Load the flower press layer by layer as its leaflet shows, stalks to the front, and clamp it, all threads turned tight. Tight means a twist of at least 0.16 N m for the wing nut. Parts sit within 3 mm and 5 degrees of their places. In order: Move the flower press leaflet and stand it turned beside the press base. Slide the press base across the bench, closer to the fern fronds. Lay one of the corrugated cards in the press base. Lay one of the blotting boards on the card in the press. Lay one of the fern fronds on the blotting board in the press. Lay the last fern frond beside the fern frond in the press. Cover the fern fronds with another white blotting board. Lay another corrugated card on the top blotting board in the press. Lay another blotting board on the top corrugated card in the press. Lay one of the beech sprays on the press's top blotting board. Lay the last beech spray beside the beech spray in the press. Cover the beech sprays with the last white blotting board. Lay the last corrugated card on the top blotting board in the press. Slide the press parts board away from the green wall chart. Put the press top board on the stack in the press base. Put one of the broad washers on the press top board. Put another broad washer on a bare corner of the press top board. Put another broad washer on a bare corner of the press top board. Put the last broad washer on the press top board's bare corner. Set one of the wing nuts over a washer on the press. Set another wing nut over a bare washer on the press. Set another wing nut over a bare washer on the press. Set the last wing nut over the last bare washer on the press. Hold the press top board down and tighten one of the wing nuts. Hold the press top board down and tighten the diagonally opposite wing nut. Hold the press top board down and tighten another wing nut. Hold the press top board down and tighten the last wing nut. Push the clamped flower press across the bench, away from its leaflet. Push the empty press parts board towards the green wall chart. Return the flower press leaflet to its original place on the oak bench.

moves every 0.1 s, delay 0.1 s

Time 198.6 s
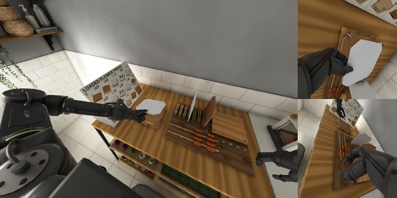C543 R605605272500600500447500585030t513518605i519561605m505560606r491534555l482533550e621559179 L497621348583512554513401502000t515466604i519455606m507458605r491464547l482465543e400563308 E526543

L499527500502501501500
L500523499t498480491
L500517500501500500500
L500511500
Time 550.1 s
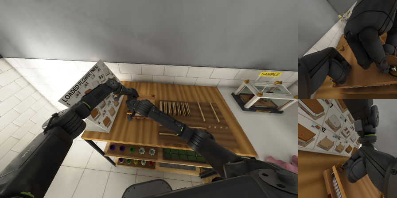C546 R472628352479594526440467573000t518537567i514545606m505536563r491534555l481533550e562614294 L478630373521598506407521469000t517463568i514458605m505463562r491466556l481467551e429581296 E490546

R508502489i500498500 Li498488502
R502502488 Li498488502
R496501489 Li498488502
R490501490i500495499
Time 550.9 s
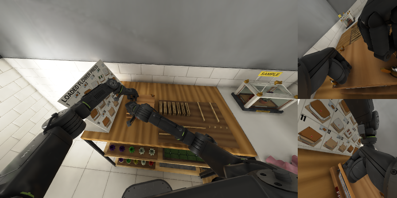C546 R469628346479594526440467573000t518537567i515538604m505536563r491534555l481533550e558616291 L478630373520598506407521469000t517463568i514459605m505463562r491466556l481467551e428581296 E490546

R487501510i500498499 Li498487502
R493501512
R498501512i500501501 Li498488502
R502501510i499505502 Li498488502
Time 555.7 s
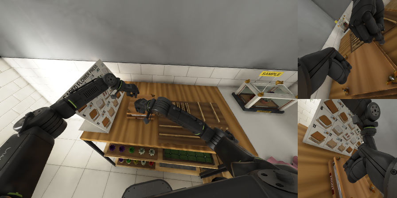C546 R491617336476596516425471560000t518537567i514540604m505536563r491534555l481533550e586607289 L480611363513596524403517484000t517463568i515459605m505463562r491466556l481467551e411573289 E490546

R570493455494481498500 L508467461522506505500i500501500
R569499455494481498500 L507487466518496500500e470493479
R568507455494481499500 L506507470514485495500e475505478
R567516456494481499500 L506523473511478491500e483528476
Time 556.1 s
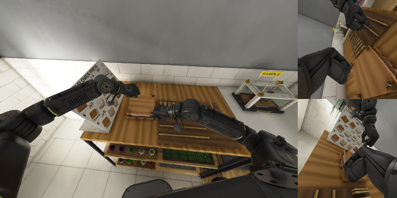C546 R516616320475597504413476542000t518537567i514540605m505536563r491534555l481533550e614588276 L482605352508588547403517485000t517463568i515460604m505463562r491466556l481467551e399570282 E490546

R566523457494482499500 L507531475510474488500
R566526458494482499500 L506534477509472486500
R565526459495483499500 L505535479510470486500
R563524461495484499500 L504536479510469486500
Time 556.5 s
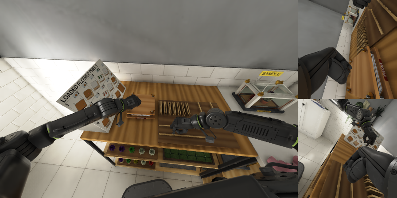C546 R540625304476597493405478523000t518537567i514540605m505536563r491534555l481533550e627559263 L485616344504581558416534458000t517463568i515460604m505463562r491466556l481467551e399591271 E490546

R555521467496486499500 L504535480510469486500
R543516474497489499500 L504534481509470487500
R528510482498493500500 L503530483508474490500
R514505490 L502523486506480493500
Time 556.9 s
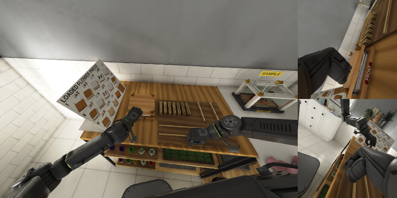C546 R556631295478597486403479510000t518537567i514540605m505536563r491534555l481533550e627546261 L486627338495575566442552437000t517463568i515460604m505463562r491466556l481467551e412616253 E490546

L500515491504487496500
L500509495502493498500
L499504498
hold
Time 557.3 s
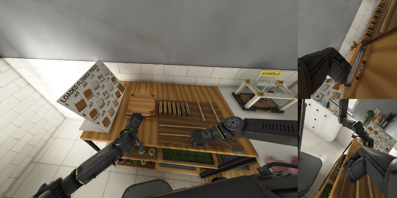C546 R557631294478597486403480509000t518537567i514540605m505536563r491534555l481533550e627545261 L486631336490573568452556432000t517463568i515460604m505463562r491466556l481467551e418621247 E490546

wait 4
L499500500
hold
hold
hold
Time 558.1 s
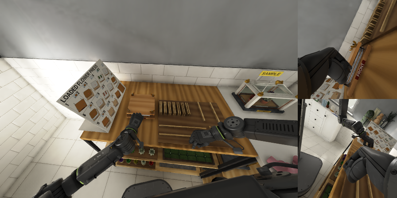C546 R557632294478597485403480509000t518537567i514540605m505536563r491534555l481533550e627545261 L486631336490573568452556432000t517463568i515460604m505463562r491466556l481467551e418622247 E490546

R500506501500500499500 L499505502500501499500
R501513503 L499511506499502498500
R502519505 L500516509498503496500
R502520507 L500517510498503496500
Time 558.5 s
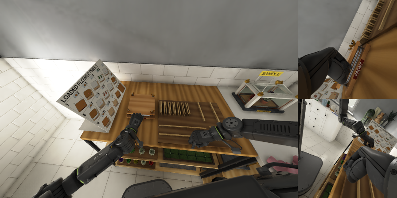C546 R558635295479597485402480509000t518537567i514540605m505536563r491534555l481533550e627550261 L486635338493574567452556433000t517463568i515460604m505463562r491466556l481467551e418621247 E490546

R502519508 L500517511498503496500
R502516508500500499500 L500515511498502496500
R502510509 L500509511
R503504510 L500504511e501496510
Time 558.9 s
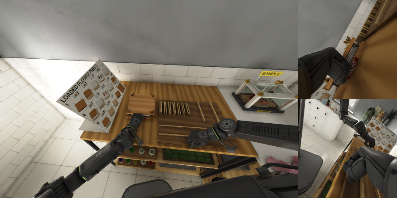C546 R559642298479597485402481509000t518537567i514540605m505536563r491534555l481533550e627557263 L487640342498576566453557433000t517463568i515462604m505464562r491466556l481467551e419622249 E490546

R504501513 L500503515e502495514
R505500517 L500503520499500500500i499497501m501500501e504495516
R505500519 L501503524
R505500522500500500500 L501503527i499496501
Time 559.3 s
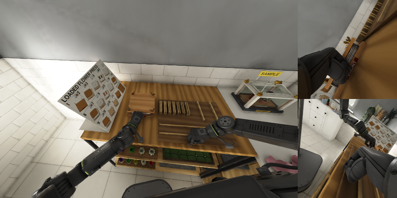C546 R561642304480597485402481509000t518537567i514541605m505536563r491534555l481533550e627561264 L488640348499575566453557433000t517463568i515462604m505464562r491466556l481467551e421620254 E490546

R506500521 L501502529m500499501
R505500521 L502501528i499497501
R506500520 L501501528i499497502m500498502
R506500520 L502501528i499496502
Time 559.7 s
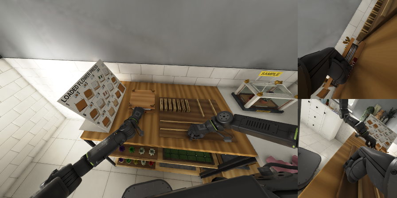C546 R562642310479597484402480509000t518537567i514541605m505536563r491534555l481533550e626565265 L488641357498576566453557433000t517463568i515462604m506464562r491466556l481467551e424619260 E490546

R506500520i500499500 L501500528i499497501
R506500520 L502500528i499495502m499499501
R505500520 L501500528
R506500520 L502500528
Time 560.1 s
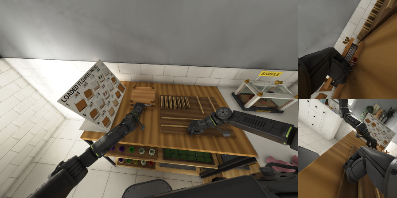C546 R565642317479597484402481509000t518537567i515540605m505536563r491534555l481533550e625570266 L489641366498576565453557433000t517463568i515461604m505463563r491466556l481467551e428617267 E490546

R505499519 L501499528i499494502
R505499519 L502499527
R504500515 L501499523
R503499511 L501499519i499493502
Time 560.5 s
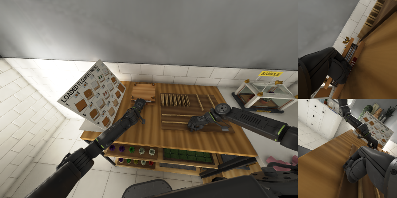C546 R566642322479597484402481509000t518537567i515539604m505536563r491534555l481533550e623574268 L490641375498576565453557433000t517463568i515461604m505463563r491466556l481467551e433613273 E490546

R500498502 L501499514
R498497494 L500499510
R496495487i499501500 L499498500
R494495483 L498496491i499493502m501500499
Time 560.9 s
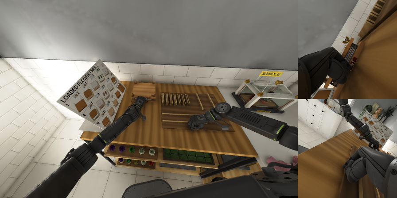C546 R566641321480597485402481509000t518537567i515539604m505536563r491534555l481533550e623572267 L490641378498576565453557432000t517463568i515460605m505463563r491466556l481467551e435612274 E490546

R495496487 L498495484
Ri500501501 L498495482i500499500m500501499e487502493
L498496487i500504499e490501496
hold
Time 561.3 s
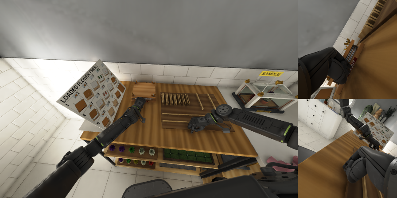C546 R565641318480597485402481509000t518537567i515539604m505536563r491534555l481533550e625570266 L490639373498576565453557433000t517463568i514458605m505463562r491466556l481467551e431613272 E490546

hold
Li500501500
hold
R499499498
hold
R500498499
R500494499e500494502 L500495499e501494501
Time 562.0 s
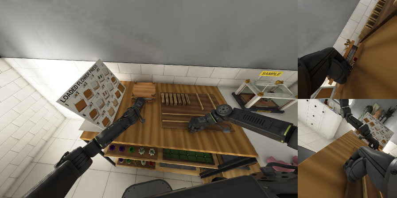C546 R565640318480597485402481509000t518537567i515540604m505536563r491534555l481533550e625570266 L490639373498576565453557433000t517463568i514460605m505463562r491466556l481467551e430613271 E490546

R499488499e500488502 L500489499e501488501
R499482498e499482501 L499481499e501481500
R499477499e499478501 L499476499e501477500
R500472499e500474500 L499471499e500474501
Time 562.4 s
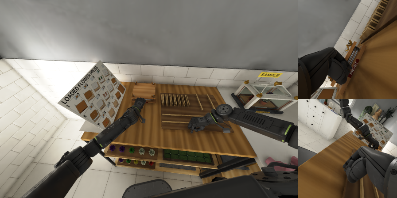C546 R565640318480597485402481509000t518537567i515540604m505536563r491534555l481533550e625568266 L490639373498576565453557433000t517463568i514460605m505463562r491466556l481467551e430612271 E490546

R499468499e501472500 L499468499e498473502
R499469499e501474500 L499470499e498474502
R499474499e500477500 L499474499e500475501
R500476499e499478500 L499476499e501475500
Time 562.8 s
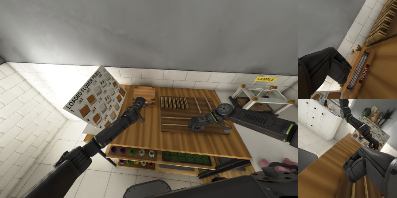C546 R565638318480597485402481509000t518537567i515540604m505536563r491534555l481533550e625567266 L490637373498576565453557433000t517463568i514460605m505463562r491466556l481467551e430611272 E490546

R500475498e499477500 L500475499e501474500
R499474498e500476500 L500473499e501474501
R499475499e499476501 L499474498e501475500
R499473499e500475501 L499473499e500474501
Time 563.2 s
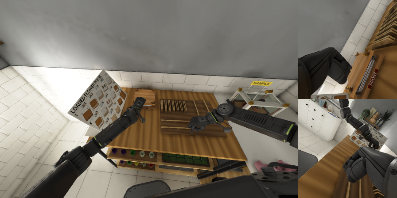C546 R565639318480597485402481509000t518537567i515540604m505536563r491534555l481533550e625567266 L490638373498576565453557433000t517463568i514460605m505463562r491466556l481467551e430611272 E490546

R499474499e500476501 L499475499e501475501
R499476499e500478500 L499476499e501476501
R499476499e499479500 L499476498e501476500
R499474499e500477500 L499474499e501475501
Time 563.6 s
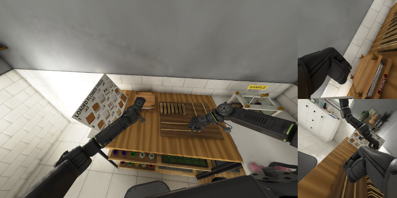C546 R565639318480597485402481509000t518537567i515540604m505536563r491534555l481533550e625567266 L490638373498576565453557433000t517463568i514460605m505463562r491466556l481467551e430611272 E490546

R500474498e500476500 L499474499e501475501
R500475499e500476501 L499475499e501475501
R499476499e499478501 L499476499e501475500
R499475499e499477501 L499475499e501475501
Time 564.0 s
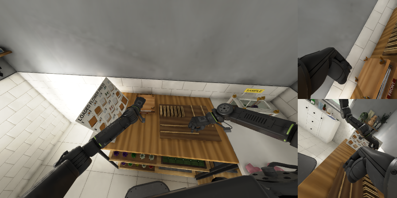C546 R565639318480597485402481509000t518537567i515540604m505536563r491534555l481533550e625567266 L489638373498576565453557433000t517463568i514460605m505463562r491466556l481467551e430611272 E490546

R499475498e500477500 L500475498e501475501
R499478498e499479501 L500478498e502477500
R499484498e498484501 L499484499e504480499
R499491499 L499491499e503488499
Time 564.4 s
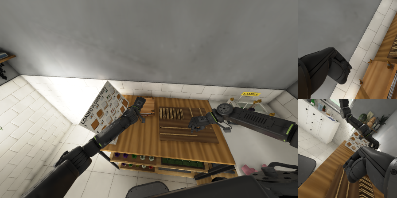C546 R565639318480597485402481509000t518537567i515540604m505536563r491534555l481533550e625568266 L490638373498576565453557433000t517463568i514460605m505463562r491466556l481467551e430612271 E490546

Le502495500
hold
hold
hold
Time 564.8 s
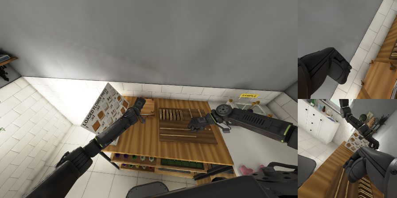C546 R565641318479597485402481509000t518537567i515540604m505536563r491534555l481533550e625569266 L490640373498576565453557433000t517463568i514460605m505463562r491466556l481467551e430613271 E490546

hold
Lt500500503i500496502m500500502
Lt499503518i499482504m500498513
Lt497521534i501466503m499487531
Lt496541532i504462500m499461539
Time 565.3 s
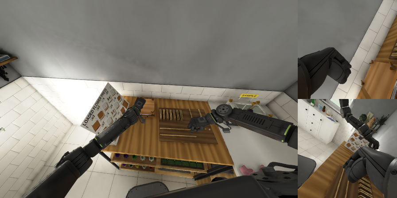C546 R565641318480597485402481509000t518537567i515540604m505536563r491534555l481533550e625569266 L490639373498576565453557433000t516466586i514444608m505462577r491466556l481467551e430613271 E490546

Lt497544518i504468497m500451529l501500499
Lt498529503i505480496m501464512
Lt499513498m501479501
Lm501492499
